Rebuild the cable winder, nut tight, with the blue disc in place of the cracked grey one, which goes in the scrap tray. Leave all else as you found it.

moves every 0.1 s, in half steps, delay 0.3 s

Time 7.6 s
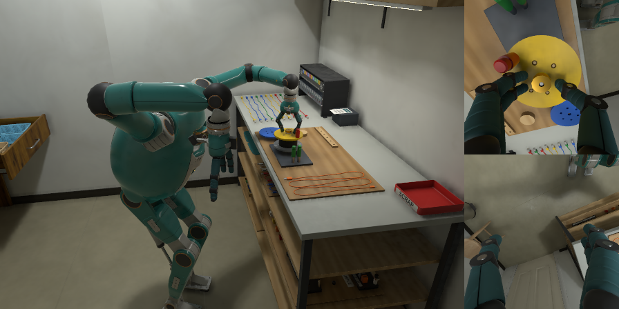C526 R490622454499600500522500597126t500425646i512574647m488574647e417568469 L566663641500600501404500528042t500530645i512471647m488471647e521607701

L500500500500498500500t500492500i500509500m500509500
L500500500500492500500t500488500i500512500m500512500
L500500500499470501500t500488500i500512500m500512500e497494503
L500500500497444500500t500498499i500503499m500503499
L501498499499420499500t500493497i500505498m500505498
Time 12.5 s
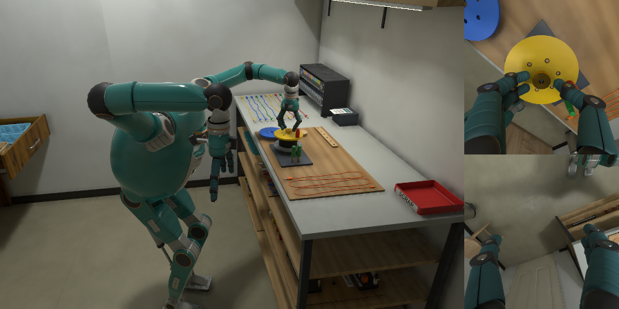C526 R490622454499600500522500597126t500425646i512574647m488574647e418568469 L566661641500600500573500432037t500528646i512474646m488473646e521605700

L500500500500612500500
L500500500500612500500e500500500
L500500500500612500500
L500500500501612499500
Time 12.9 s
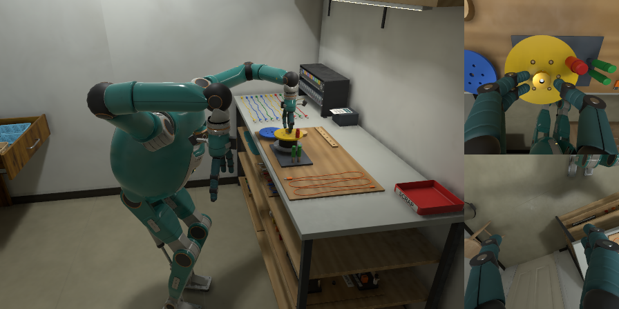C526 R490622454499600500522500597126t500425646i512574647m488574647e417568469 L566661641500600500499500400037t500528646i512474646m488473646e521605701

L500502500501612499500
L500506500500614500500e500500500
L501508501500614500500
L501508501500612500500
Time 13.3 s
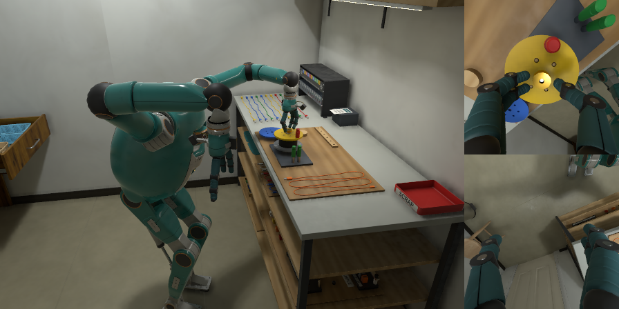C526 R490622454499600500522500597126t500425646i512574647m488574647e417568469 L566661641501600500426501433037t500528646i512474646m488473646e521606701

L500510500500604500500
L500508500500566500500
L500504500500524500500
hold
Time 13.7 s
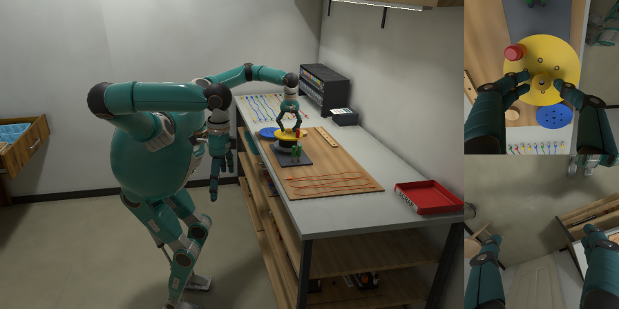C526 R490622454499600500522500597126t500425646i512574647m488574647e417568469 L566662641500600500400500510037t500528646i512474646m488473646e520606701

hold
Lt500491500i500508500m500508500
L500500500500494500500t500488500i500512500m500512500
L500498500500470500500t500489500m500512500
L500498500500444500500t500497498i500501499m500501499
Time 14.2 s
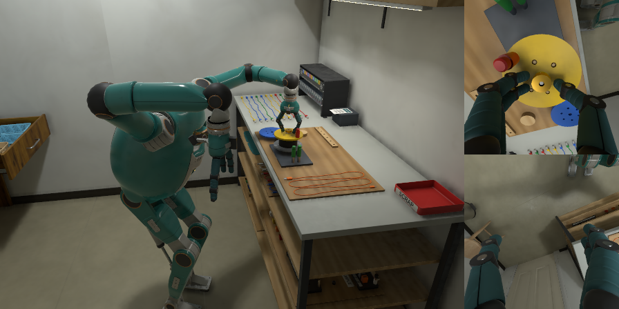C526 R490622454499600500523500597126t500425646i512574647m488574647e417568469 L566663641500600500404500529037t500528646i512474646m488473646e520607701

L500500500500418500500t500492496i500503498m500503498e499494501
L500500500500402500500t500486493i500508496m500507496
L500498500500394500500t500485494i500509497m500509497
L503498500499392501500t500484494i500512496m500510497
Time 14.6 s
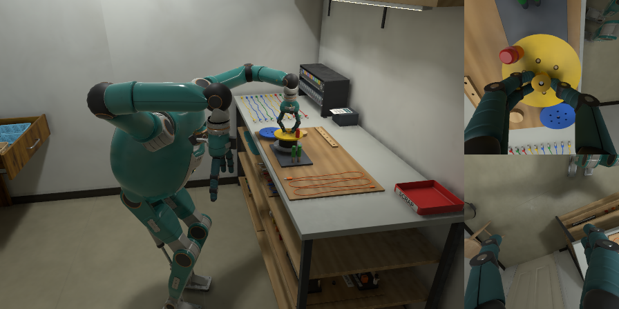C526 R490622454499600500522500597126t500425646i512574647m488574647e417568469 L566663641500600500400500500024t500522646i512480647m488481647e520607701

L503498500499392501500
L501498501500392500500e500488497
L501498501500392500500
L501498501500392500500
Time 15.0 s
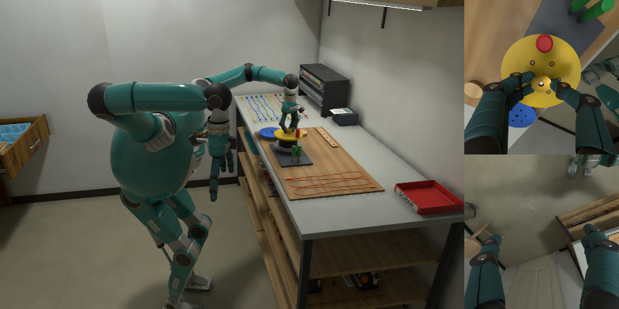C526 R490622454499600500523500597126t500425646i512574647m488574647e417568469 L565663641500600500429499430021t500520645i512482646m488482646e521607701

L501498501499392501500
L501498501499392501500
L500498503500392500500
L500498503500392500500
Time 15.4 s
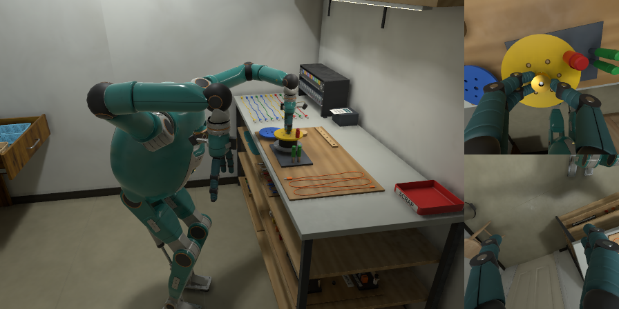C526 R490623454499600500522500597126t500425646i512574647m488574647e417568468 L566663641500600500499500400021t500520645i512482646m488482646e520605701

L500498503499392501500
L500498503499392501500e499494501
L500498503500392503500
L500498503501392501500
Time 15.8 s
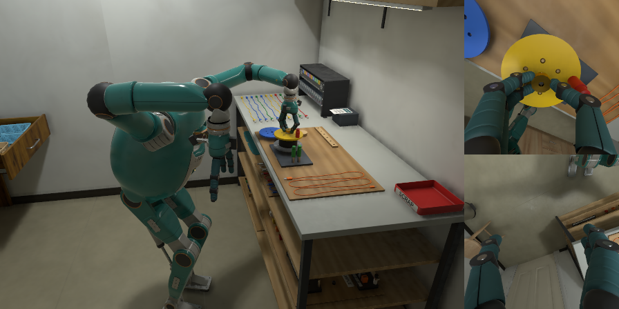C526 R491623454499600500523500597126t500425646i512574647m488574647e417568469 L566663640500600499571499430021t500520645i512482646m488482646e520605701

L500498503500392500500
L499498501500392500500e496490504
L499498501499392501500
L499498501499392501500
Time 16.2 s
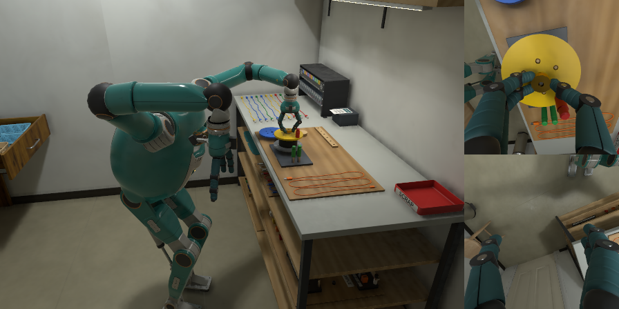C526 R491622454499600500523500597126t500425646i512574647m488574647e417568469 L566663641500600500600500501021t500520645i512482646m488482646e520605701

L499498501499392501500
L499498501500392503500
L499498501500392503500
L497498500500400500500
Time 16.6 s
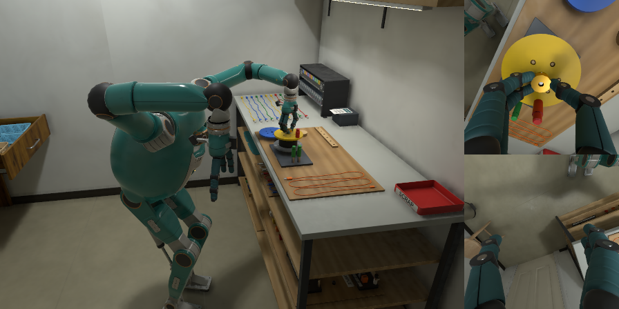C526 R491622454499600500522500597126t500425646i512574647m488574647e418568469 L566663641501600499569500573021t500520645i512482646m488482646e520604701

L497498500500436500500
L499498499500476500500
hold
hold
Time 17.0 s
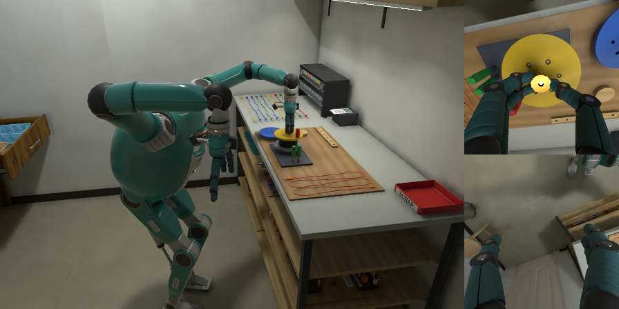C526 R491622454499600500522500597126t500425646i512574647m488574647e418568469 L566663641500600500508500600021t500520645i512482646m488482646e520604701

L499498499500508500500t500488496i500508497m500507497e497492503
L499496499500522500500t500496499i500503499m500503499
L499492499500558500500t500501500i500499500m500499500
L499488499500592500500t500502500i500498500m500498500
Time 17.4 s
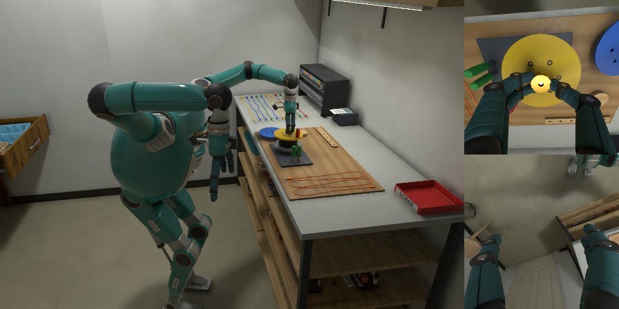C526 R491622454499600500522500597126t500425646i512574647m488574647e418568469 L566663641500600500498500600021t500520645i512482646m488482646e520604701

L499486501501608499500t500503500i500497500m500497500
L499488501500612497500t500503499i500496500m500496500
L500494500501612499500t500505499i500494500m500494500
L500498500501612499500t500504500e500500500
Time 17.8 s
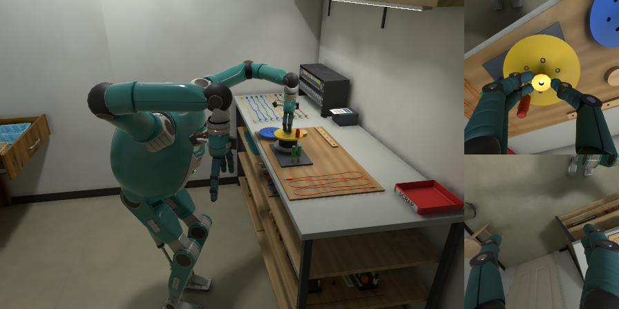C526 R491622454499600500522500597126t500425646i512574647m488574647e418568469 L566662641500600499546500589026t500523646i512480646m488480646e520603701

L501500499500612500500
L500500500500612500500
L500502500501612499500
L500500500501612499500e500498500
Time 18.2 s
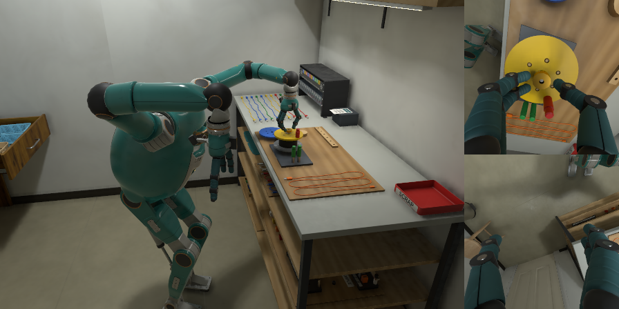C526 R491622454499600500522500597126t500425646i512574647m488574647e417568469 L566660641501600499596500527036t500528645i512474646m488474646e520604701

L500500500501612499500
L500498500501612499500m500499500
L500500500500610500500
L500500500500610500500
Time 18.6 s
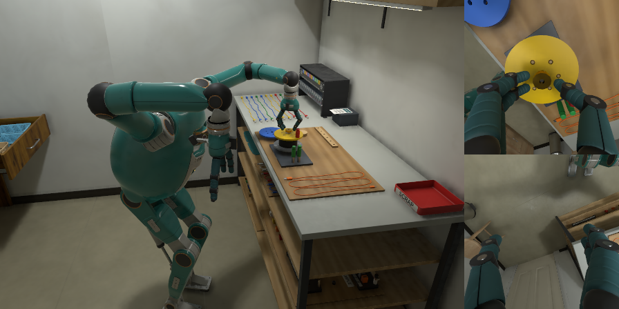C526 R490622454499600500522500597126t500425646i512574647m488574647e418568469 L566660641500600500585500447037t500528645i512473646m488474646e520604701

L500500500500612500500e500498500
L500500500501612499500
L501500501501612499500
L500500500500612500500
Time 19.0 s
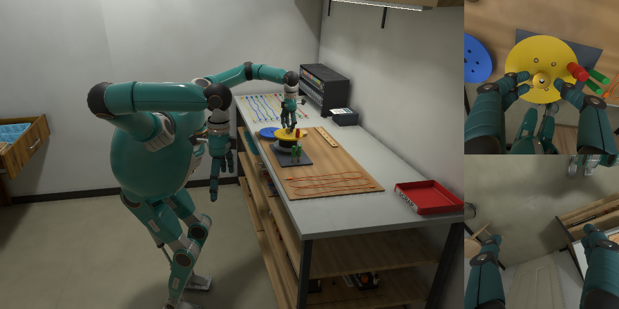C526 R490622454499600500522500597126t500425646i512574647m488574647e417568469 L566660641500600500529500404038t500528645i512473646m488473646e520605701

L500500500500612500500
L500502500500612500500
L500506500500612500500e500500500
L500508500500612500500
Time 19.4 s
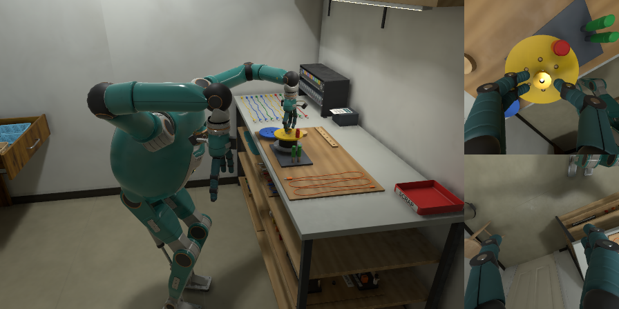C526 R490622454499600500522500597126t500425646i512574647m488574647e417568469 L566660641500600500441500420038t500528645i512473646m488473646e521606701

L500508500500612500500
L500512500500604500500
L500508500501566499500
hold
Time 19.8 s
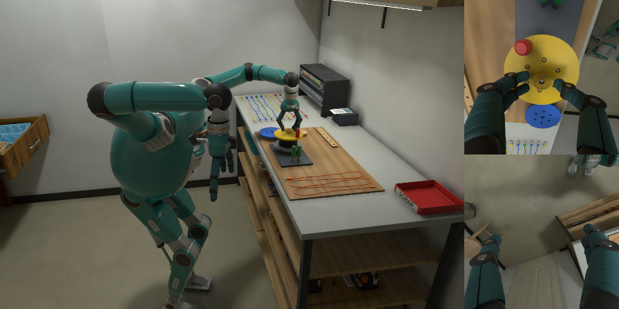C526 R490622454499600500523500597126t500425646i512574647m488574647e417568469 L566662641499600500401499490038t500528645i512473646m488473646e521606701

L500498500500504500500
hold
hold
L500500500500498500500t500496500i500503500m500503500
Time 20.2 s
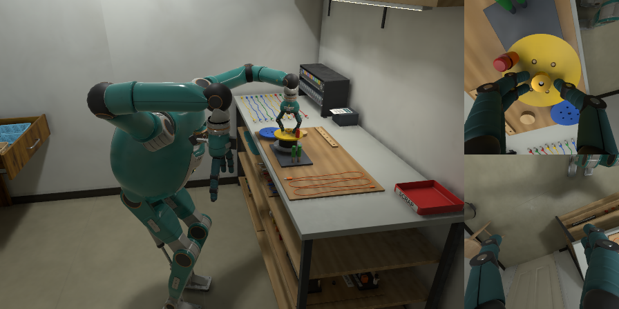C526 R490622454499600500522500597126t500425646i512574647m488574647e417568469 L566663641500600501404500529038t500528645i512473646m488473646e521608701

L500500500500492500500t500488500i500511500m500511500
L500500500500470500500t500488500m500511500
L500500500500444500500t500496500i500503500m500504500
L501500499499418499500t500497498i500500499
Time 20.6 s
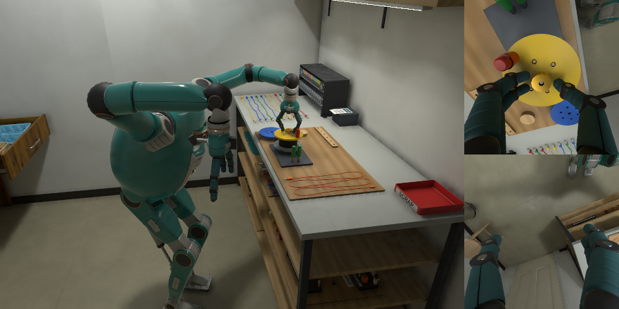C526 R490622454499600500522500597126t500425646i512574647m488574647e417568469 L566663641500600501404500528035t500526645i512475646m488474646e521607701

L501502499500402500500t500491495i500505497m500503497e499494501
L501500501500394500500t500485493i500510496m500509496
L501498501500392500500i500509497
L501498501501392499500t500485495i500510497m500509498
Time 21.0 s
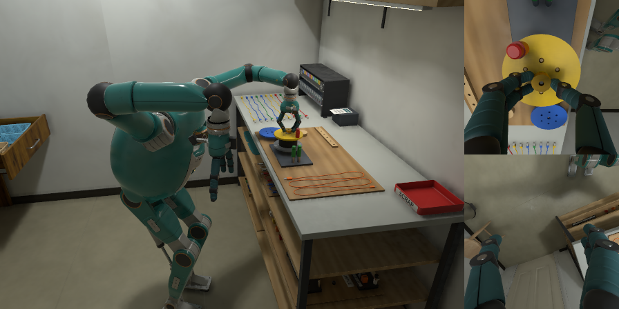C526 R490622454499600500522500597126t500425646i512574647m488574647e417568469 L566663641500600500402500481024t500522646i512480646m488480646e521608701

L501498501501392499500m500508498
L501498501500392500500e499494501
L503498503500392500500
L503498503500392500500
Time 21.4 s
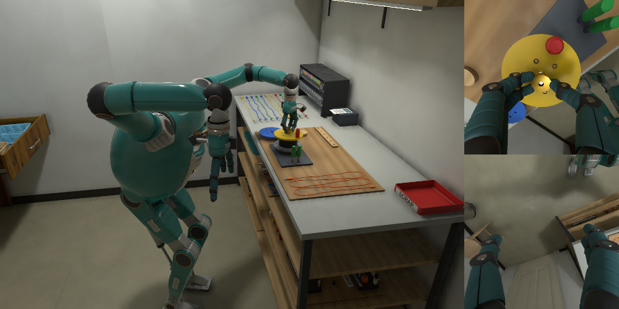C526 R490622454499600500523500597126t500425646i512574647m488574647e417568469 L565663641500600501444501417021t500520645i512481645m488482645e521607701

L503498503501392499500
L500498503501392499500
L500498503500390500500e499490499
L501498504500392500500
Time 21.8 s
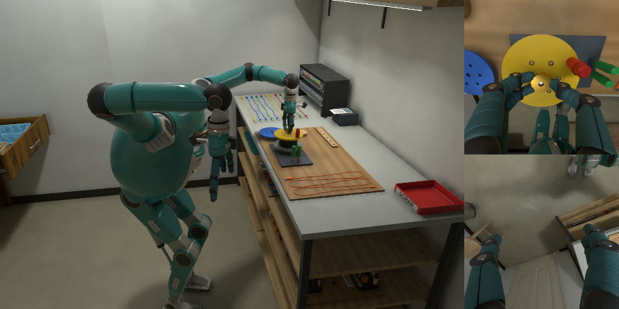C526 R490622454499600500523500597126t500425646i512574647m488574647e417568469 L566663640500600500520501402021t500520645i512481645m488482645e521606700

L500500503500392500500
L500500503500392500500
L498498504500390500500
L498498504501390501500
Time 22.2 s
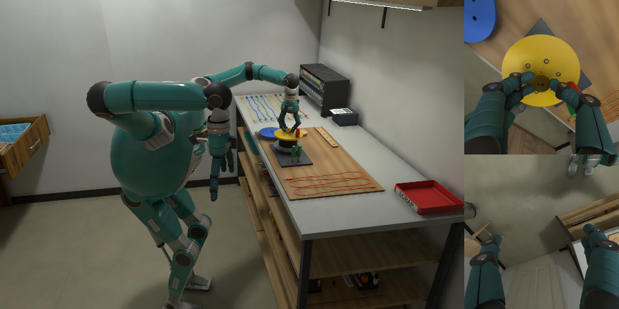C526 R491622454499600500523500597126t500425646i512574647m488574647e417567468 L566663640500600501578501437021t500520645i512481646m488482646e521605700

L499500501501392501500
L499500501500394500500e499492501
L499498501500392500500
L499498501500392500500t500490496i500507498m500505498
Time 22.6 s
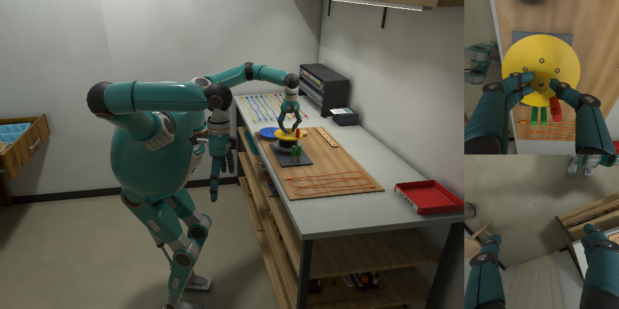C526 R491623454499600500522500597126t500425646i512574647m488574647e417567468 L566663641499600501597501522021t500520645i512481646m488482646e521605700

L497498500500392500500t500489496i500508498m500506498
L497498500500392500500t500490496i500507498m500505498
L499500499500398500500
L499500499500436500500t500489496i500508498m500507498
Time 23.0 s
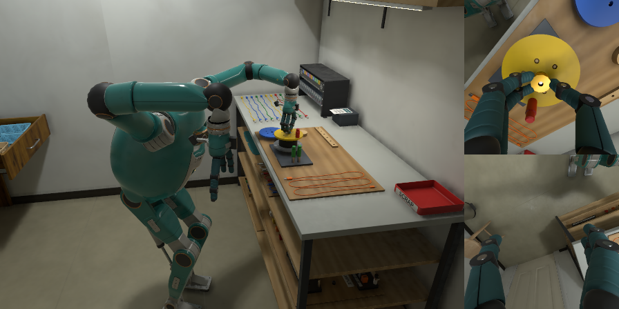C526 R491622454499600500522500597126t500425646i512574647m488574647e417568469 L566663641499600500553500585022t500520645i512481646m488481646e521604700

L499498499500476500500t500490497i500507498m500505499
Lt500489496m500506499
Lt500488495i500509497m500507498
L499500499500502500500t500490496i500507498m500506498
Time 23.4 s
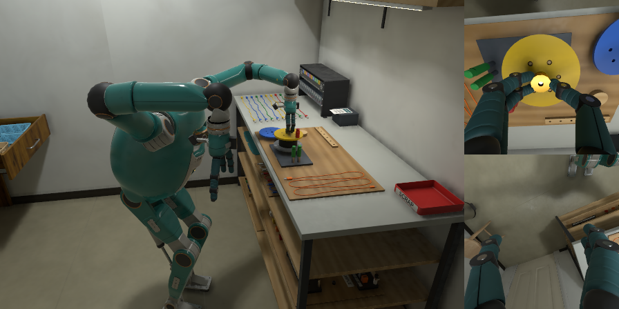C526 R490622454499600500522500597126t500425646i512574647m488574647e417568469 L566663641500600500497500600022t500520645i512481646m488481645e521604701

L500498500500508500500t500497499i500502499m500502499
L500496500500522500500t500501500i500499500m500499500e499492501
L499494499500558500500t500502500i500498500m500497500
L499490499500592500500t500503500i500497500m500496500
L500488500500608500500t500504500i500496500m500496500
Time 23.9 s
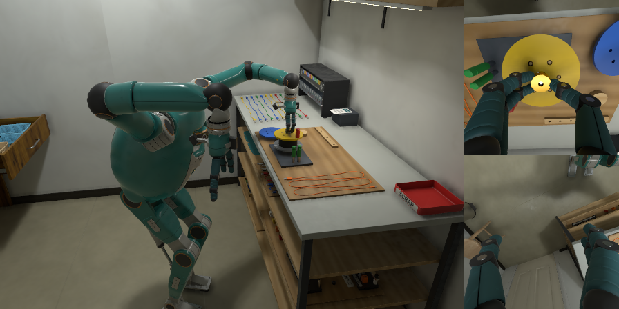C526 R491622454499600500522500597126t500425646i512574647m488574647e417568469 L566663641500600500499500600022t500520645i512480646m488481646e521604701

L500492500500612500500t500505500i500495500m500495500
L501496499500612500500
L500498500500612500500e499498501
L500498500500612500500m500498501
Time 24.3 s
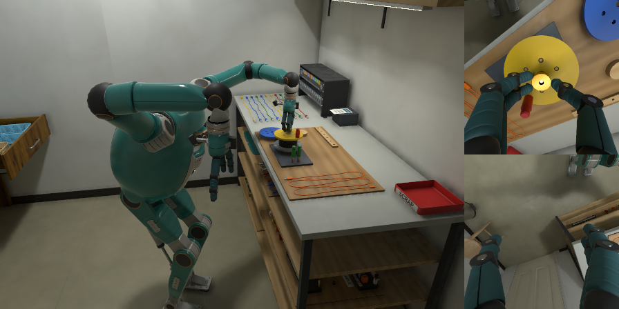C526 R490622454499600500523500597126t500425646i512574647m488574647e417568469 L566661641499600500554500584030t500524645i512477646m488478646e521604700

L500498500500612500500i500499501
L500502500500612500500
L501500501500612500500
L500500500500612500500
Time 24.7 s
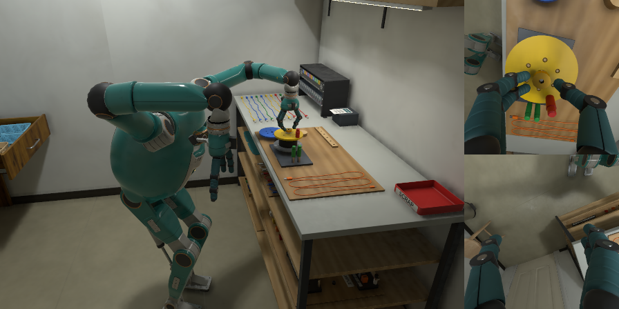C526 R490622454499600500523500597126t500425646i512574647m488574647e417568469 L566660641499600500598500517037t500528645i512474646m488474646e521604700

L500500500500612500500e500500500
L500500500500612500500
L500500500499612499500
L500502500500614500500
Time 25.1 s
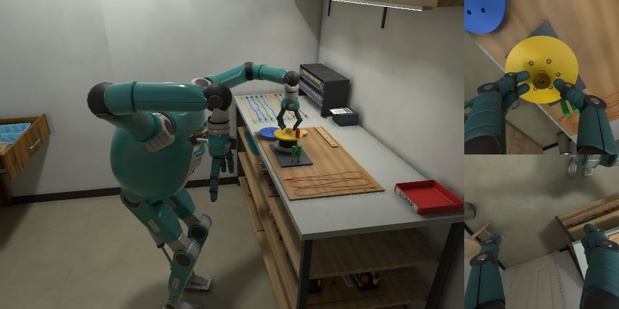C526 R490622454499600500522500597126t500425646i512574647m488574647e417568469 L566660641499600501580501439038t500528645i512473647m488473647e521605700

L500500500500612500500e500498500
L500500500500612500500
L500500500500612500500
L500502500500612500500
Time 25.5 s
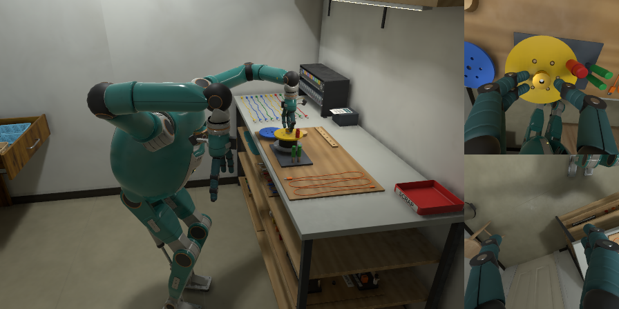C526 R490622454499600500522500597126t500425646i512574647m488574647e417568469 L566660641500600501509501400038t500528645i512473647m488473647e521606700

L500504500500612500500
L500504500500612500500
L500506500500612500500e499498501
L500510500500612500500
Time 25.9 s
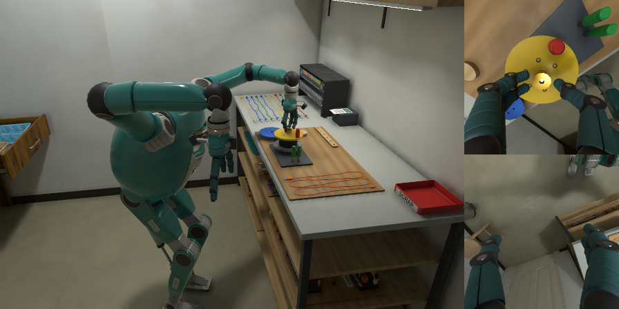C526 R490622454499600500522500597126t500425646i512574647m488574647e417568469 L566660641500600501433500426038t500528645i512473647m488473647e521606700

L500510500499604499500
L500508500500566500500
L501502501500524500500
hold
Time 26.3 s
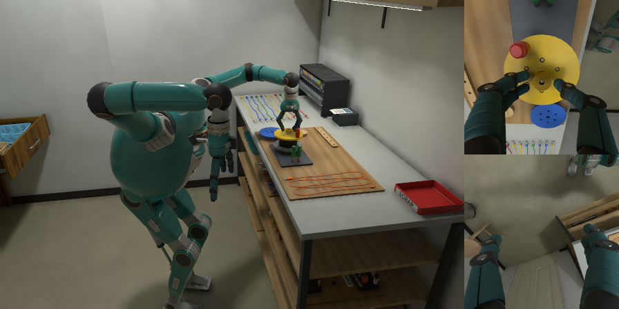C526 R490622454499600500523500597126t500425646i512574647m488574647e417568469 L566662641500600500400500499038t500528645i512473647m488473647e521607701

L500500500500500500500
Lt500496500i500505500m500505500
Lt500488500i500513500m500513500
L500500500500494500500t500488500
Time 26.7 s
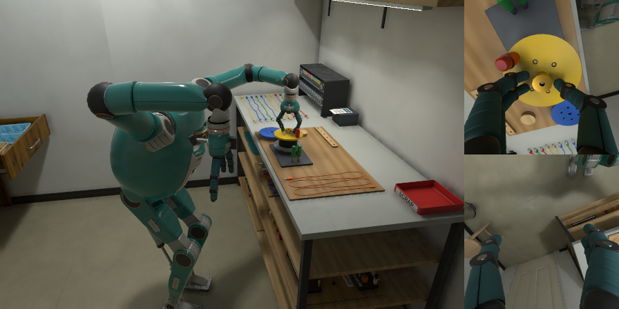C526 R490622454499600500522500597126t500425646i512574647m488574647e417568469 L566663641500600500404500529038t500528645i512473647m488473647e521608701

L500500500500470500500t500499499i500502499m500502499
L501500499500442500500t500495497i500502498m500502498
L501500499500418500500t500489495i500506496m500507496
L500500500500402500500t500485494i500509496m500509496
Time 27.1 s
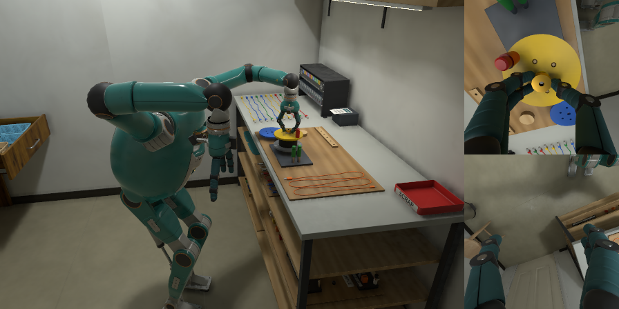C526 R490622454499600500522500597126t500425646i512574647m488574647e417568469 L566663641500600500404500527024t500522646i512481647m488481647e521608701

L500498500500394500500
L501498499500392500500t500485495i500510497m500509497e499494501
L503498500500392500500
L503498500499392499500
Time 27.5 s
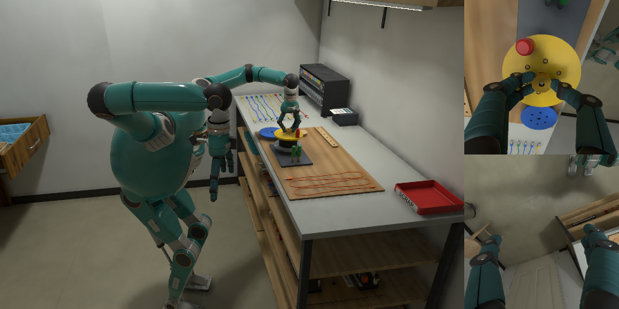C526 R490622454499600500522500597126t500425646i512574647m488574647e417568469 L566663641500600500407500463022t500521645i512482646m488482645e521608701

L501498501500392500500
L501498501500392500500e499494501
L501498501500392500500
L501498501500392500500
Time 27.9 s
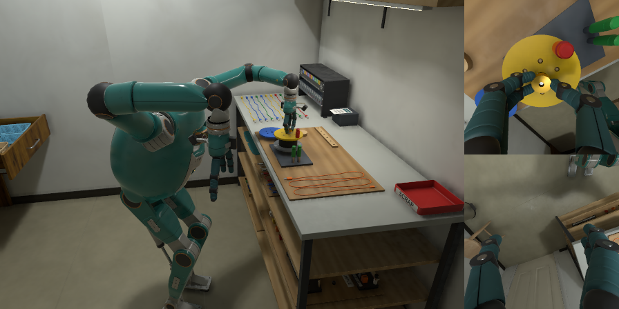C526 R490622454499600500522500597126t500425646i512574647m488574647e417568469 L566663641500600500461500408021t500521645i512482646m488482645e521607701

L501498501500392500500
L501498501500392500500
L501498501500394500500e500490497
L501498501500392500500
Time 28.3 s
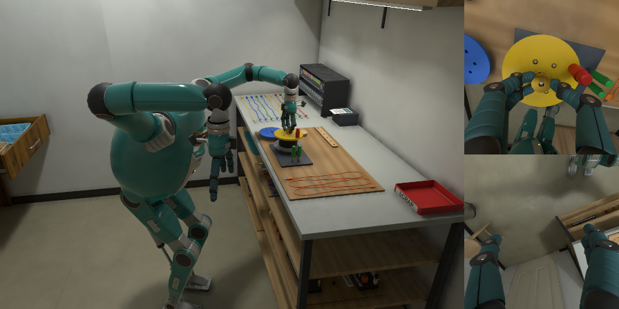C526 R490622454499600500523500597126t500425646i512574647m488574647e417568469 L566663641500600500539500408021t500521645i512482646m488482646e521606701

L501500501500392500500
L501500501499392501500
L500498500499392501500
L500498500500392500500t500491497i500507498m500507499
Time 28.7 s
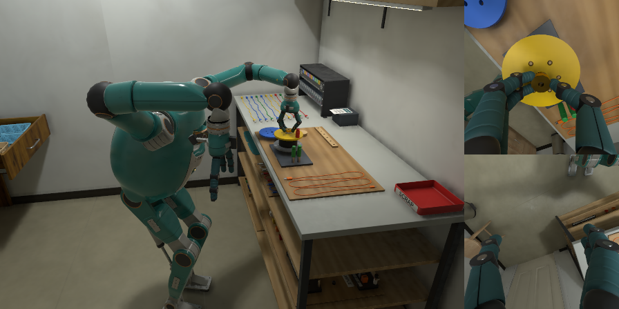C526 R491622454499600500522500597126t500425646i512574647m488574647e417567469 L566663641500600500593500463021t500520645i512482646m488482646e521605700

L500498500500392500500
L500498500500392500500m500507498e497490503
L500500500500394500500
L500500500500392500500
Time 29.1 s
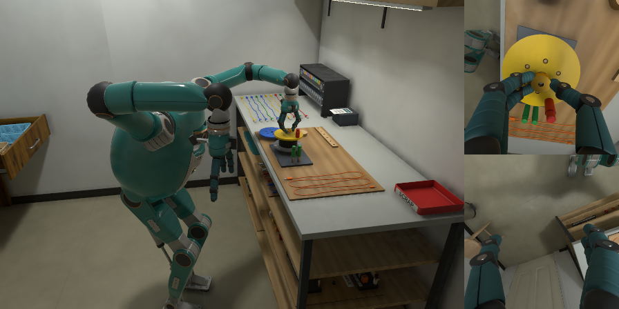C526 R491622454499600500522500597126t500425646i512574647m488574647e417567468 L566663641500600500591500540022t500520645i512481646m488481646e521605701

L500500500500392500500
L500500500499400501500
L500500500499436501500
L501500499500476500500
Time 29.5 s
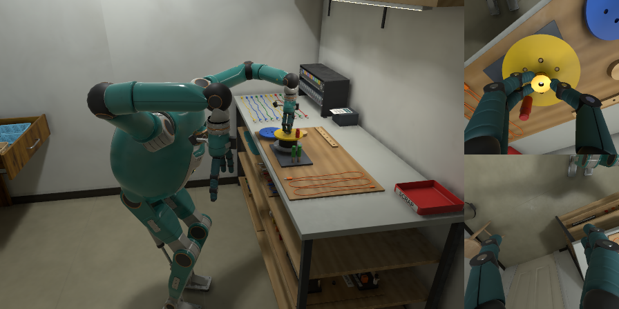C526 R490622454499600500522500597126t500425646i512574647m488574647e417568469 L566663641500600500535500594022t500521645i512481646m488482646e520604701

hold
Lt500489496i500509497
Lt500491497i500507498m500506498
L500498500500508500500t500497499i500502499m500502499
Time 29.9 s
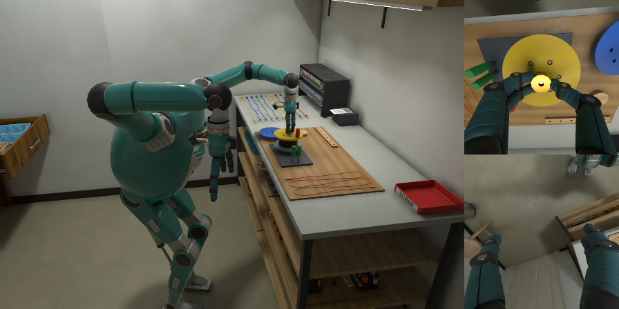C526 R490622454499600500522500597126t500425646i512574647m488574647e417568469 L566663641500600500498500600022t500521645i512481646m488482646e520604701

L500496500500522500500t500501500i500499500m500499500
L500494500500556500500t500502500i500498500m500498500
L500490500500590500500t500503500i500497500m500497500e499496501
L499490499501608499500t500504500i500496500m500496500e499496501
L499490499500612497500t500505500i500494500m500494500e497498503
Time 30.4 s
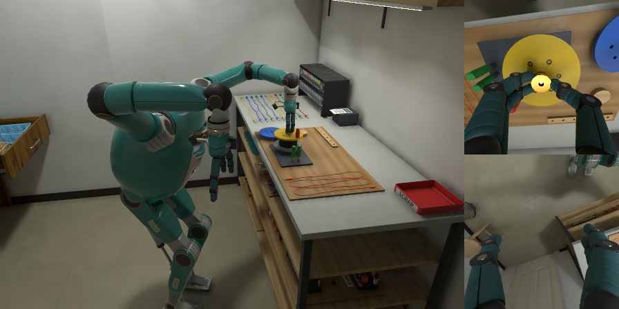C526 R490622454499600500523500597126t500425646i512574647m488574647e417568469 L566662641500600500505500600024t500522645i512480646m488481646e520604701

L500494500500612500500t500503500e499498501
L501496501500612500500t500502500
L500500500501612499500m500498500
L499502499501612499500
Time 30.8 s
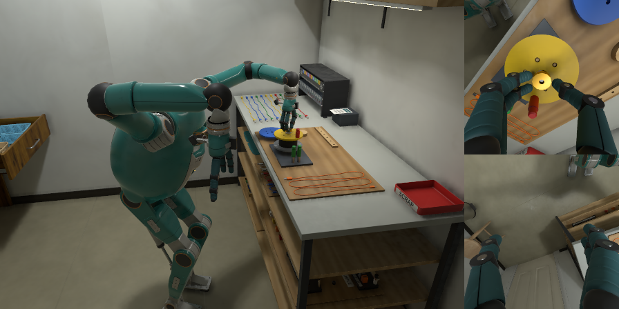C526 R490622454499600500522500597126t500425646i512574647m488574647e418568469 L566660641500600500571500571032t500526645i512476646m488477646e520604701

L499500499500612500500
L500500500500612500500
L500500503501612499500
L500500500501612499500e499496501
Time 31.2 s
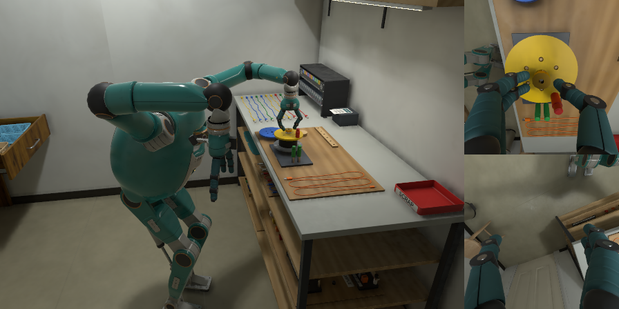C526 R490623454499600500522500597126t500425646i512574647m488574647e418568469 L566660641500600500600500496037t500528645i512473646m488473646e520604701

L500500500500612500500
L500500500500612500500
L499502501500610500500
L500500500499612499500
